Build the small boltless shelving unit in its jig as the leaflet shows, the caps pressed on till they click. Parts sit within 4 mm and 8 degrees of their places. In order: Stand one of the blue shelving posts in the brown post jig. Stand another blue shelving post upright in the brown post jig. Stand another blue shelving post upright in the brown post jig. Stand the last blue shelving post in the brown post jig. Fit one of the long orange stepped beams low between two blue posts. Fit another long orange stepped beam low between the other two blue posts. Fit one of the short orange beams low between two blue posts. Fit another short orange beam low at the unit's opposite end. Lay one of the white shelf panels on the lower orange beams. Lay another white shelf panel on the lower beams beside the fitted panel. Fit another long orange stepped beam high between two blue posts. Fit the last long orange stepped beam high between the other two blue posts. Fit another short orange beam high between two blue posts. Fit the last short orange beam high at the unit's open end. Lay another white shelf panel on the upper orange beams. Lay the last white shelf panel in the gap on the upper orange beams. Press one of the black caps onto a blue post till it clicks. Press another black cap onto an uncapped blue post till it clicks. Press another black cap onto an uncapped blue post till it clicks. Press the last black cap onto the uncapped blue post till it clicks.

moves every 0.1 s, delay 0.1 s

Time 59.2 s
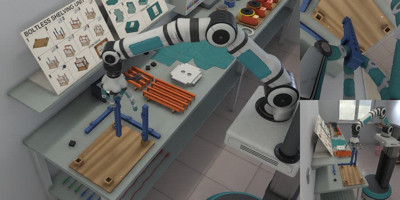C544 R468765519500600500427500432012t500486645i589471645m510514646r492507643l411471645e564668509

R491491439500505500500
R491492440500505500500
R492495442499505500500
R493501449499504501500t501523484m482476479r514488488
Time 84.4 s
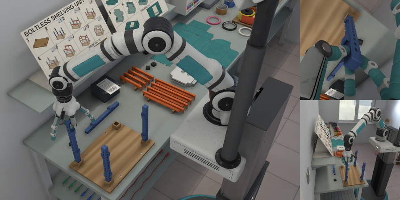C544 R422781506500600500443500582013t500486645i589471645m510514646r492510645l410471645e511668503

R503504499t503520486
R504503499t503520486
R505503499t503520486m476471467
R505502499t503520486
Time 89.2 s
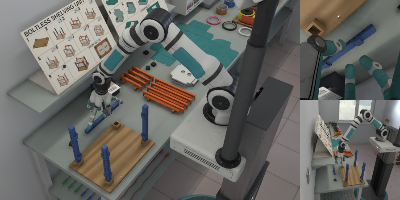C544 R445820561487599505422487561034t500475647i613463629m514520647r485520646l387463629e510677531

R498543538503497501500
R499537533503498501500
R499528526
R500515515502499501500
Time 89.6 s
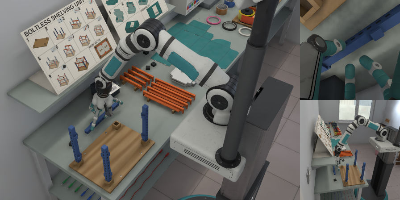C544 R444840578486599509420484557034t500475647i613463629m514520647r485520646l387463629e505697542

R501505505
hold
hold
hold
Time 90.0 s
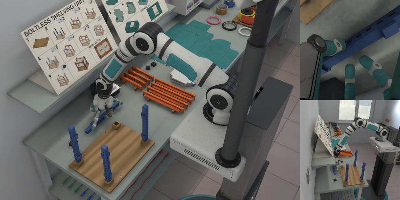C544 R444842580486598510419482557034t500475647i613463629m514520647r485520646l387463629e504698543

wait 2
R500499501
hold
R501499500
hold
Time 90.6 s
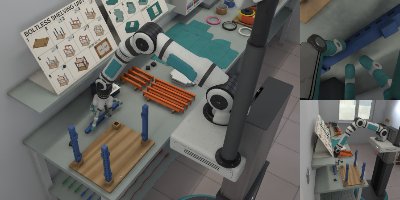C544 R443842581486598510420482557034t500475647i613463629m514520647r485521646l387463629e504698543

hold
R501504500499500500500
R501509500
R502510500
R501507500
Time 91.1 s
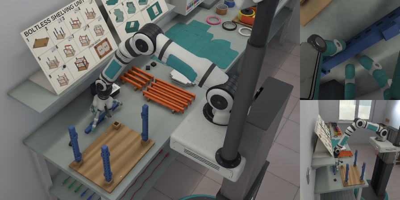C544 R443845580486599509419483557034t500475647i613463629m514520647r485521646l387463629e504701543

R501505500
R501503500
Rt500499500
hold
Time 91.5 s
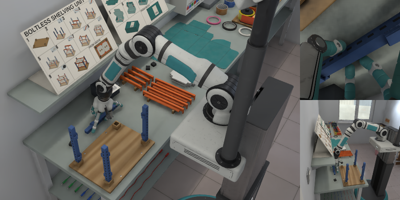C544 R443847580486599509419483557033t500476646i613463629m514520647r485520646l387463629e503702544

hold
Rt500500501m499498500r500499501
Rt500504501m497495500r503496501
Rt500507501r505494500
Rt500504501m497495500r504495500
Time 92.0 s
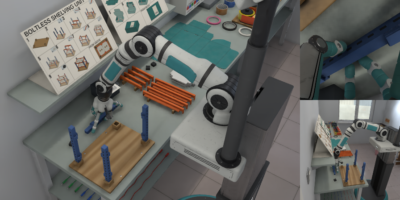C544 R443847580486599509419483557028t500479646i613463629m513518647r486519647l387463629e503702544

Rt500500501m496495499r504495499
Rt500501499m499498499r501498499
Rt500512494i498501502m494491494r506491494l503501503
Rt500522486i496501504m489484488r511484488l505502505
Rt500528480i493502506m485479483r514479483l506502505
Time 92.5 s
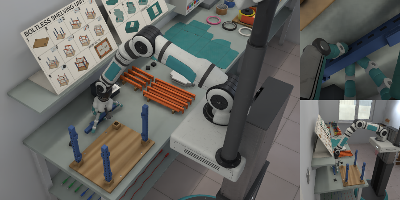C544 R443847580486599509419483557020t500482646i613463629m511515647r490515647l388464629e503702544

Ri493502506m487480485r513480485l506502505
Rt500526482i493502506l506502505
R502497500i495502504m490479486r511480486l506502505
R502495500t500525482r510479486l506502504
